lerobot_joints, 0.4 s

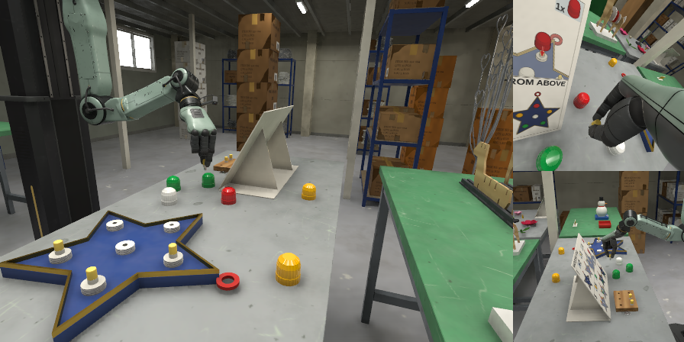R joints 4 -5 119 -26 -88 44, 498 -103 113, 0 1 -100, 61 -79 -1, 2, tips 20 40 149, 22 68 150, 8 54 76, -14 51 67. Torso joints 786. Base. Camera 778 -913 330, -14 95 -28, 99 15 3
{"j1.pos": 3.7, "j2.pos": -5.2, "j3.pos": 118.9, "j4.pos": -26.2, "j5.pos": -87.7, "j6.pos": 43.6, "grip.pos": 2, "thumb_x.pos": 19.6, "thumb_y.pos": 40.3, "thumb_z.pos": 148.6, "index_x.pos": 21.6, "index_y.pos": 68.1, "index_z.pos": 150.3, "middle_x.pos": 8.3, "middle_y.pos": 54.5, "middle_z.pos": 76.1, "ring_x.pos": -13.5, "ring_y.pos": 51.3, "ring_z.pos": 66.9, "t1.pos": 785.5, "forward.pos": 0.0, "left.pos": 0.0, "turn_left.pos": 0.0}

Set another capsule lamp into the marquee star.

{"j1.pos": 20.8, "j2.pos": -3.7, "j3.pos": 117.0, "j4.pos": -18.5, "j5.pos": -81.3, "j6.pos": 28.9, "grip.pos": 0, "thumb_x.pos": 20.6, "thumb_y.pos": 50.3, "thumb_z.pos": 145.8, "index_x.pos": 23.9, "index_y.pos": 56.8, "index_z.pos": 146.7, "middle_x.pos": 8.3, "middle_y.pos": 54.5, "middle_z.pos": 76.1, "ring_x.pos": -13.5, "ring_y.pos": 51.3, "ring_z.pos": 66.9, "t1.pos": 785.5, "forward.pos": 0.0, "left.pos": 0.0, "turn_left.pos": 0.0}
